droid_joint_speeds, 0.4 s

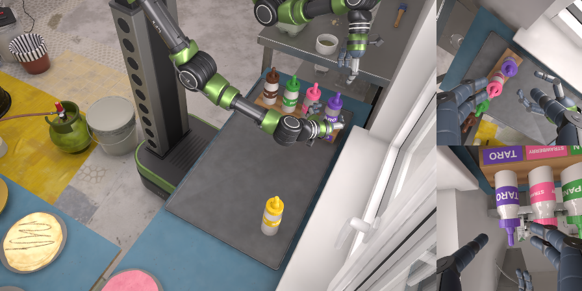R joints -4 30 52 77 -48 169, 691 32 186, -7 94 -34, -100 -7 0, 64, tips 0 -41 145, 12 40 147, -12 40 147. L joints -5 37 87 29 -94 141, 685 112 314, 0 0 -100, 59 -81 0, 64, tips 0 41 145, 12 -40 146, -12 -40 147. Torso joints 694. Base. Camera 892 -894 1137, -36 49 -79, 81 59 -1

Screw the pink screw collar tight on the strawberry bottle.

[0.02, -0.18, 0.06, 0.23, -0.02, -0.18, 0.49, 0.000, 0.000, 0.000, 0.000, 0.000, 0.000, 0.000, 0.000, 0.000, -0.04, -0.19, 0.23, -0.16, 0.08, 0.25, 0.53, 0.000, -0.003, 0.000, 0.000, 0.003, 0.000, 0.000, 0.004, 0.000, 0.000, 0.000, 0.000, 0.000]
